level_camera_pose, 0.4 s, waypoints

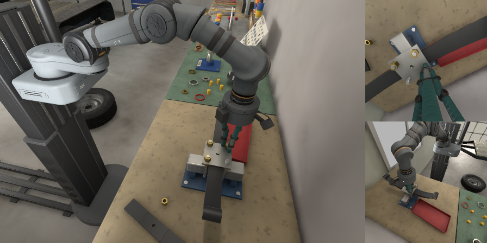R 165 510 435, -1 100 0, 1 0 100, 18. Base. Camera 669, 1 68 73, 100 -2 0
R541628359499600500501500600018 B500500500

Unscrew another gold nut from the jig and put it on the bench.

R542628359499600500426499567014
